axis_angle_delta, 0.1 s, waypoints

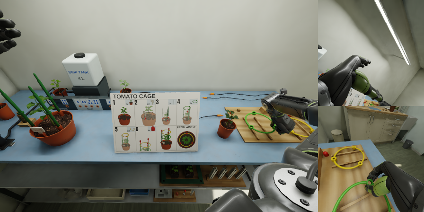R 179 -830 884, 20 -36 -91, -95 -28 -9, 15, tips 16 30 125, 21 60 125, 5 60 125, -10 40 66, -22 39 60. L 400 74 1380, -33 -94 7, -90 29 -34, 96, tips 15 12 123, 21 -106 124, 4 -106 125, -13 -107 122, -28 -104 102. Base. Head -30 40. Camera 95 -46 1425, 66 -38 -64, -50 -87 0

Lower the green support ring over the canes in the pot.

right position: 1.4 0.4 3.0; rotation: -0.50 0.22 0.83 0.3; gripper: 0.0; thumb: 0.0 2.4 -0.8; index: -0.1 -1.0 -0.3; middle: 0.0 -1.2 -0.5; ring: 0.0 0.0 0.0; little: 0.0 0.0 -0.1
left position: 0.0 0.1 0.0; rotation: -0.74 -0.67 -0.02 0.1
base: 0.0 0.0 0.0
head: 0.4 -0.4
